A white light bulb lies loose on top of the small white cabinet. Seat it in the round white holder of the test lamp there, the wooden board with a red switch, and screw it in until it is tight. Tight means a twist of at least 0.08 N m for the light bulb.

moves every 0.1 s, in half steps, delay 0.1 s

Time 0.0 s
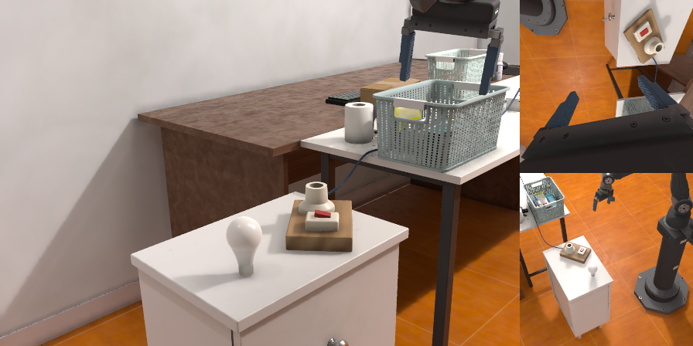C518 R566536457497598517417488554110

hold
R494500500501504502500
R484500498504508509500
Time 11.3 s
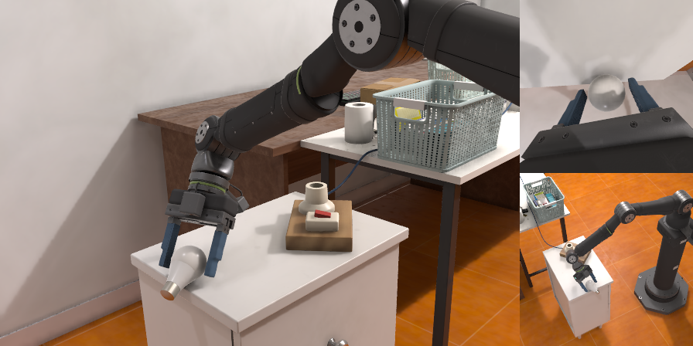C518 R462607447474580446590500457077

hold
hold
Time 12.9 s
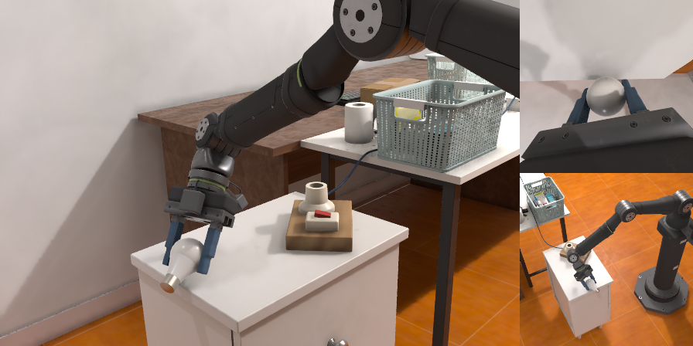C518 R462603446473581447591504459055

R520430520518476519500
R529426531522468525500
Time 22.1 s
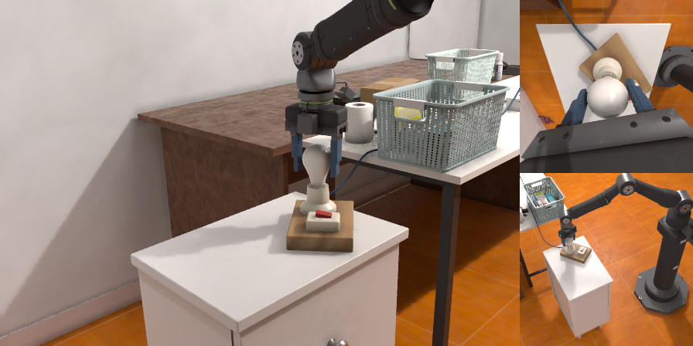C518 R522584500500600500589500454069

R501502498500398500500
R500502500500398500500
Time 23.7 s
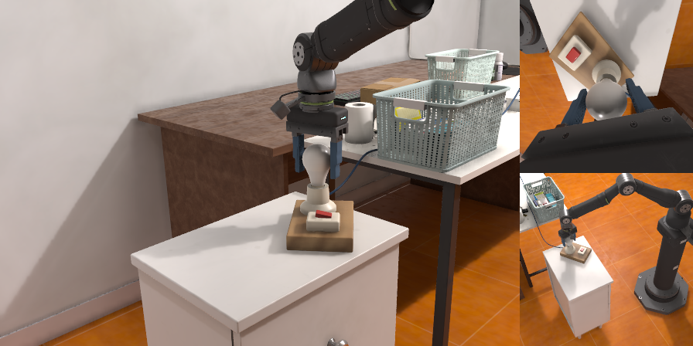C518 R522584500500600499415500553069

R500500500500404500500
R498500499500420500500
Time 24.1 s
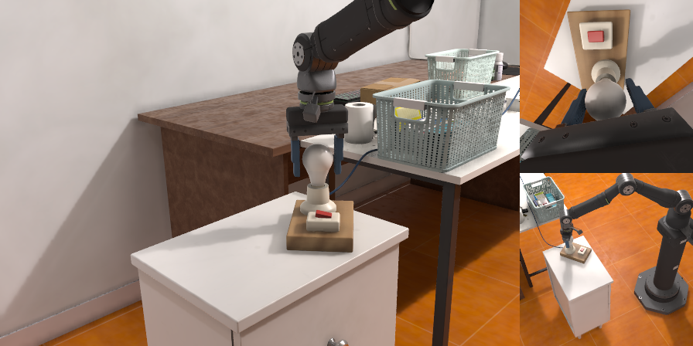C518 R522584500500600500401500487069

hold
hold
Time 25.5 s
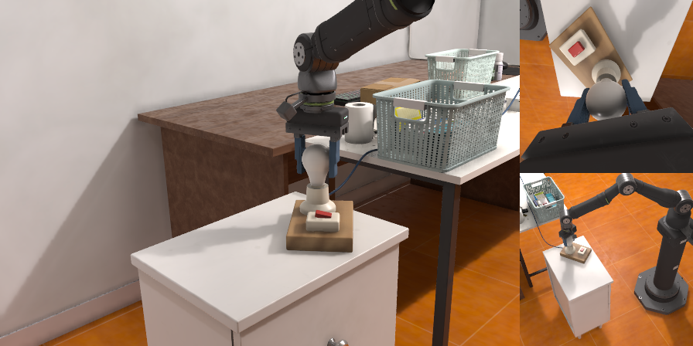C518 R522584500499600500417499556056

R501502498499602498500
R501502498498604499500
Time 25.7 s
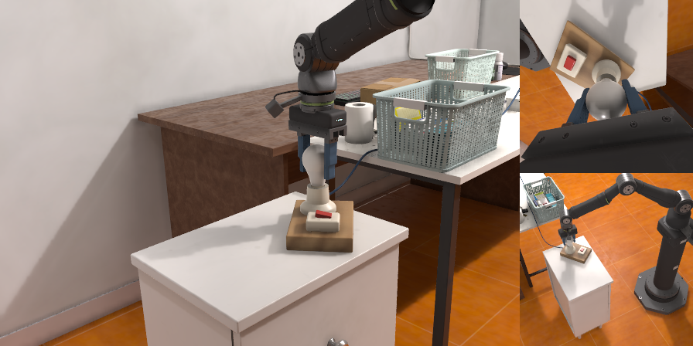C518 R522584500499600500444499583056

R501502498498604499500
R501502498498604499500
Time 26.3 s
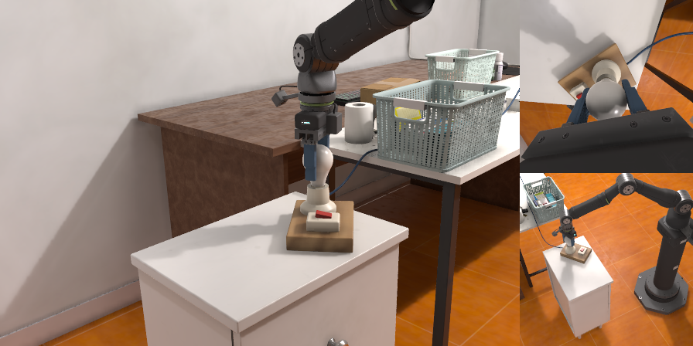C518 R522585500500600501553499585056

R499502496498604501500
R499502498498604501500
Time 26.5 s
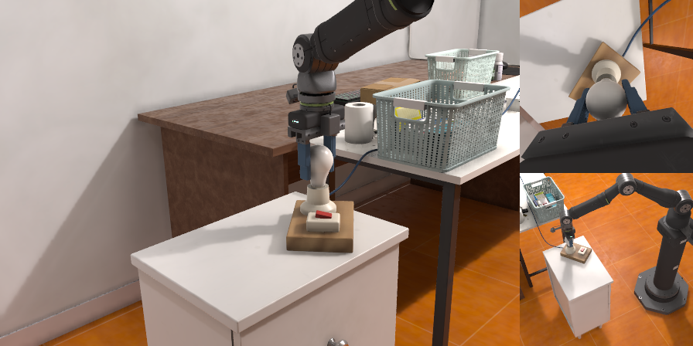C518 R522585500500600501581499558056

R498502499498604501500
R498502499499602502500
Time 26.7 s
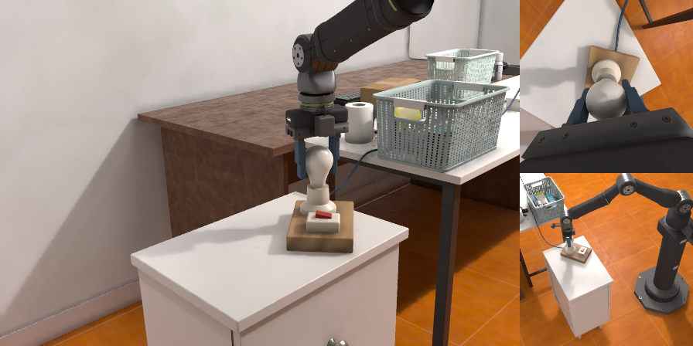C518 R522585500500600500597500523056

R498502499499604502500
R498502499499604502500
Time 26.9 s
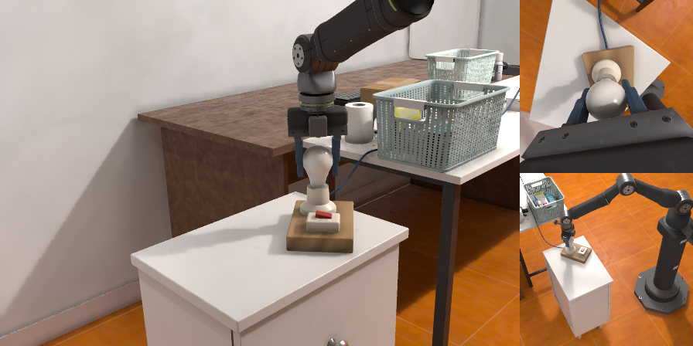C518 R522585500500600500599500485056

R498502499499602502500
R496502499499602502500
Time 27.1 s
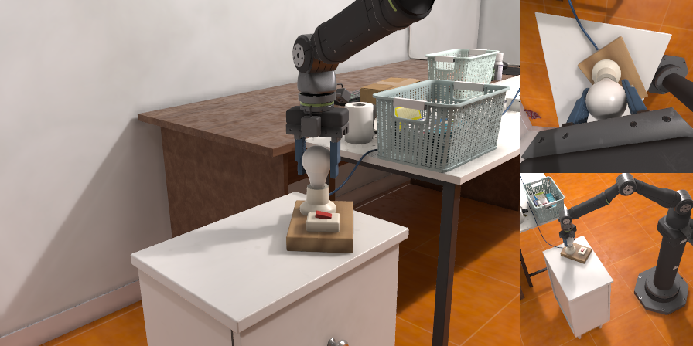C518 R522585500500600500586500449056

R496502499499604502500
R498502501502602501500
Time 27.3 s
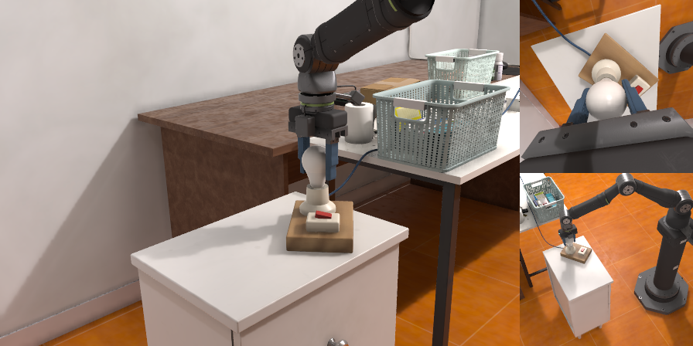C518 R522585500500600499561500421056

R498502501500604500500
R498502501500604500500
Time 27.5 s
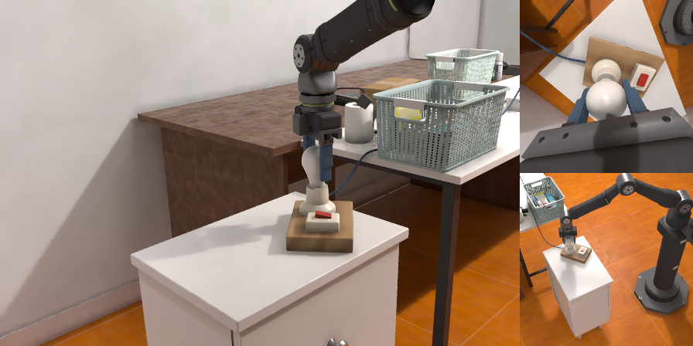C518 R522585500500600499526500404056

R499502502500600500500
R499502502500588500500
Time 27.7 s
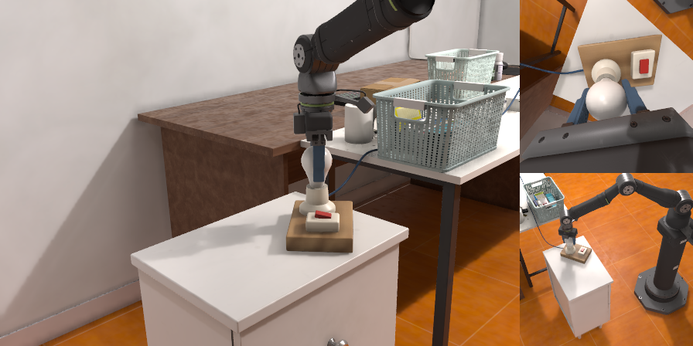C518 R522585500499600499488499401056

R499502502500568500500
R499502502500552500500
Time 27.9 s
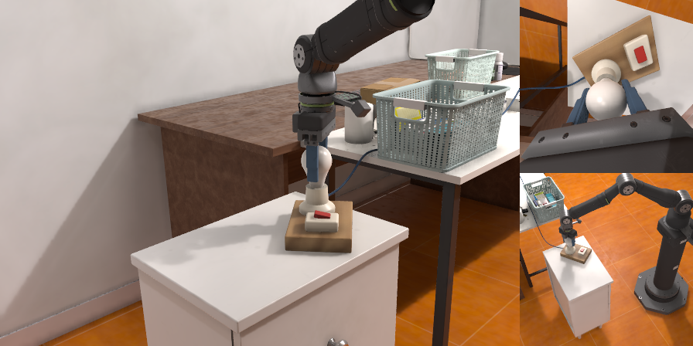C518 R522585500499600500460499408056

R499502502500538500500
R500500500500524500500
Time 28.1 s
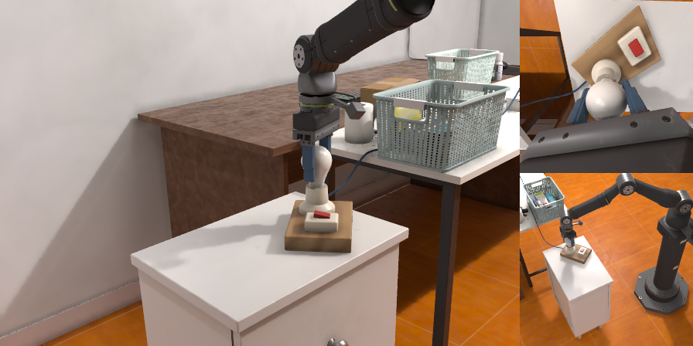C518 R522585500499600500445500417056

R500500500500514500500
hold
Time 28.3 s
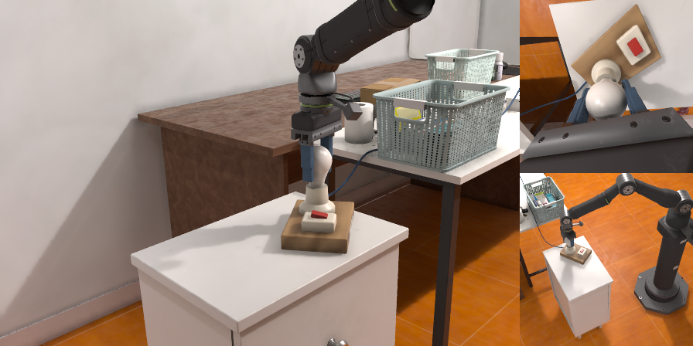C518 R522585500499600500439499421055

R499500502500504500500
hold
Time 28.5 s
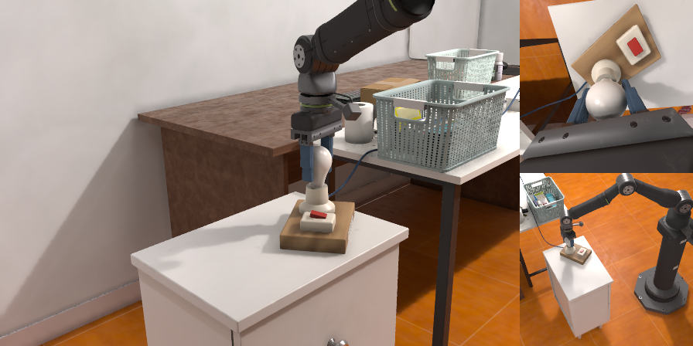C518 R522585500499600500438499421055

R500500500
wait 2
R500500500500502500525
hold
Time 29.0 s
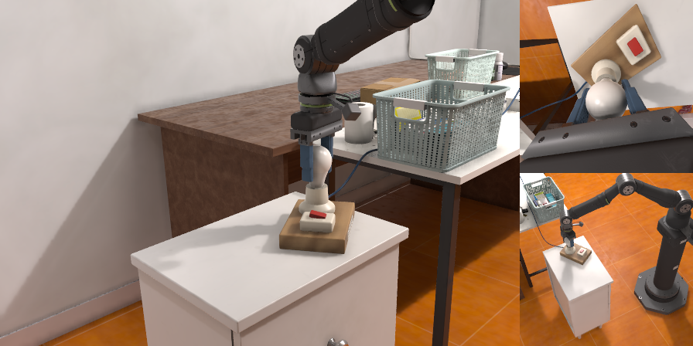C518 R522585500499600500438499422055

hold
hold
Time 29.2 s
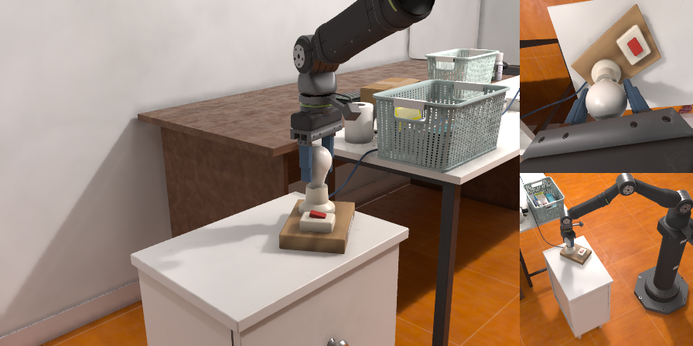C518 R522585500499600500437499422072

hold
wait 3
R500492500
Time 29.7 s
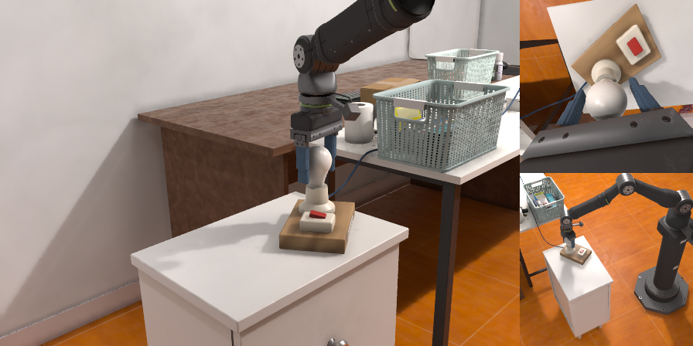C518 R522585500499600500437499422080

R500480500
R501462498502500501500
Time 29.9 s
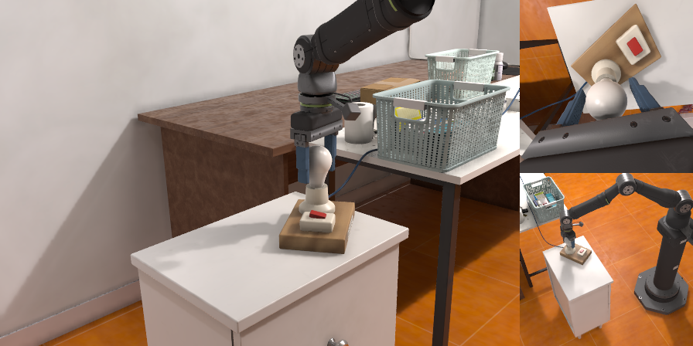C518 R522585500499600500437499422080

R503448495506500502500
R505428489515500506500
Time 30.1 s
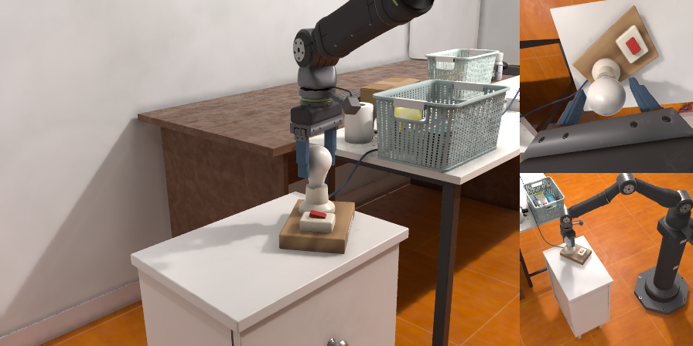C518 R522581500499600500437500422080

R506420485522500510500
R510414478531498515500
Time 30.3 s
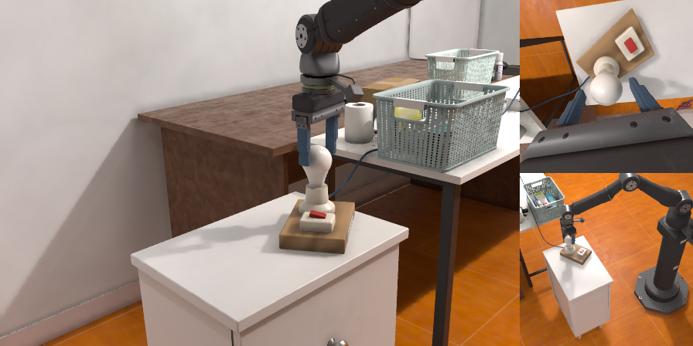C518 R523574499497600505437502422080

R514424473537500518500
R517432469540500519500
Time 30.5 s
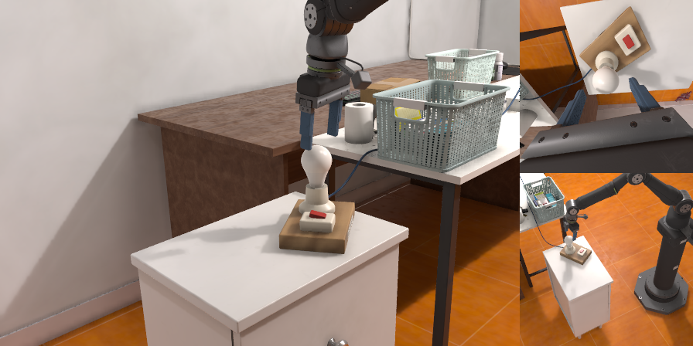C518 R523565497492598516437508423080

R515444469540500519500
R514460473535500518500
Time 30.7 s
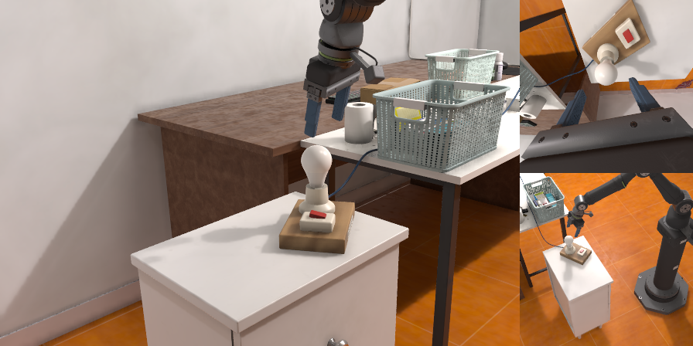C518 R525557493485594531436515425080

R510470478529500514500
R508482488520500510500
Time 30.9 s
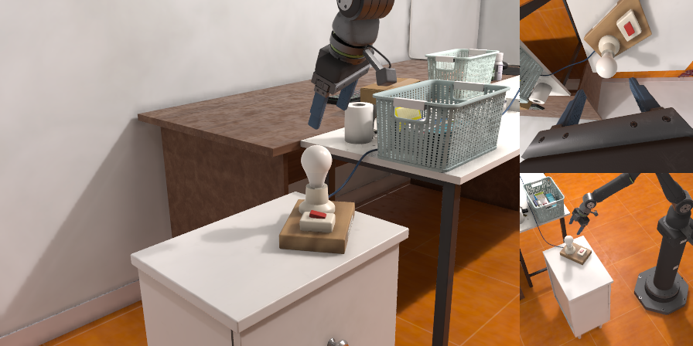C518 R527553490479588543435520427080

R505490491511500505500
R503498497505500503500
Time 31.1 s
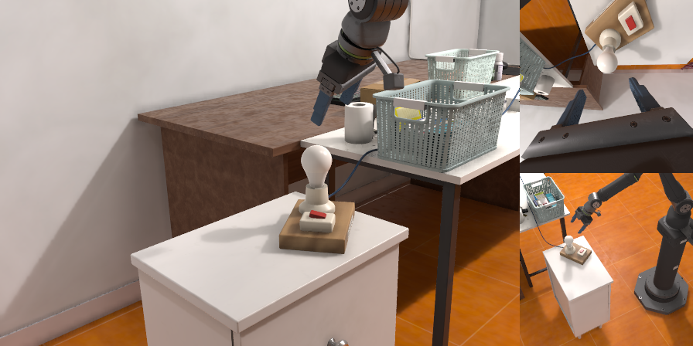C518 R527550488476583550434524429080

hold
hold
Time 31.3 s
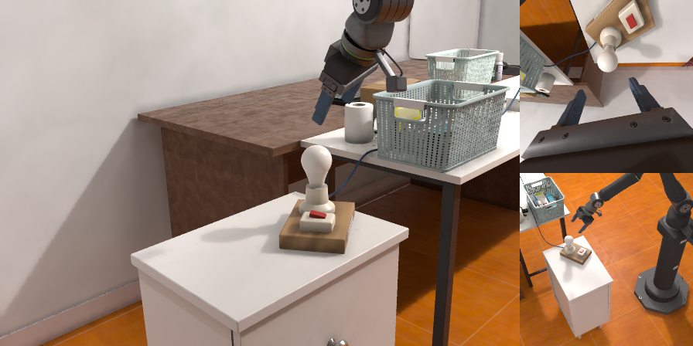C518 R528550488475581552434525429080

hold
hold
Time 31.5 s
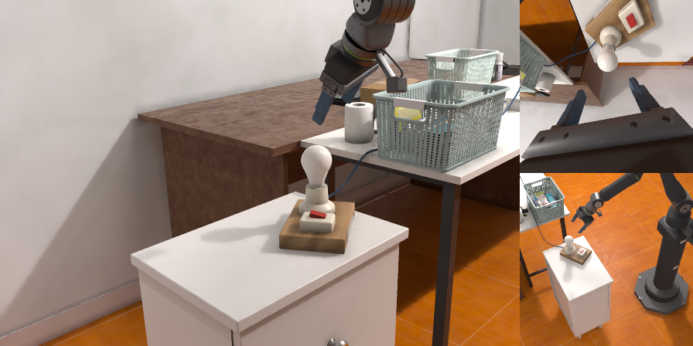C518 R528550488474581552434525429080

hold
hold
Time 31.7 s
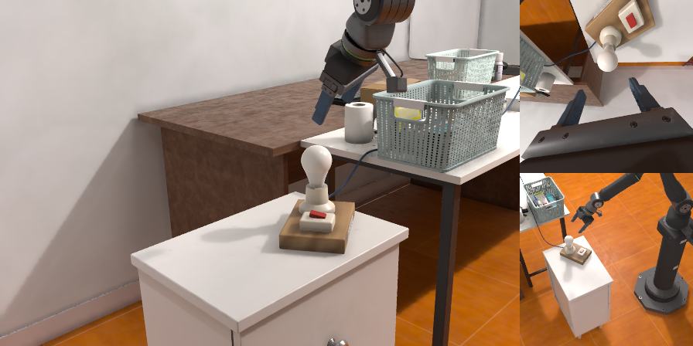C518 R528550488474581552434525429080

hold
hold
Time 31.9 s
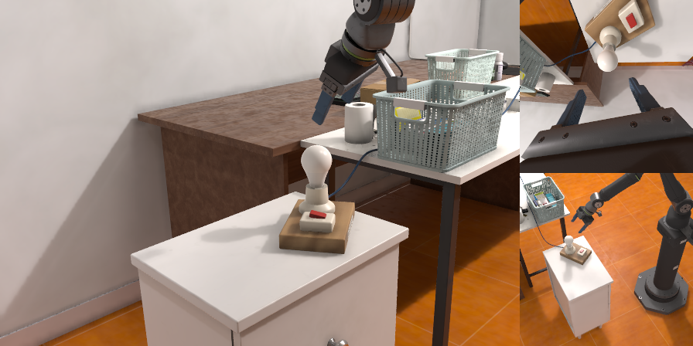C518 R528550488474581552434525429080

hold
hold
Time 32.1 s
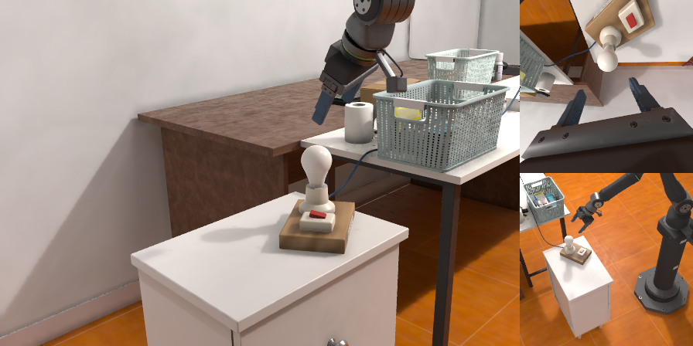C518 R528550488474581552434525429080

done
